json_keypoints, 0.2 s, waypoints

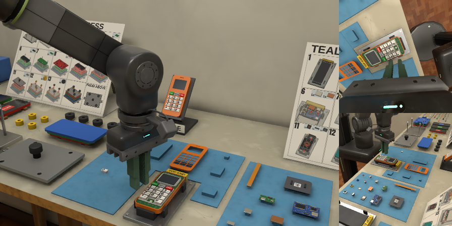R 359 -245 54, 0 0 -100, -93 37 0, 13. Camera -156 -530 454, 84 36 -40, 40 -92 1
{"arm": {"points": [358.6, -245.2, 174.5, 374.2, -251.4, 54.5, 343.6, -239.3, 54.4]}}

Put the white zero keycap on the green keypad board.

{"arm": {"points": [381.1, -201.0, 170.1, 395.9, -216.3, 50.1, 366.8, -186.1, 50.1]}}
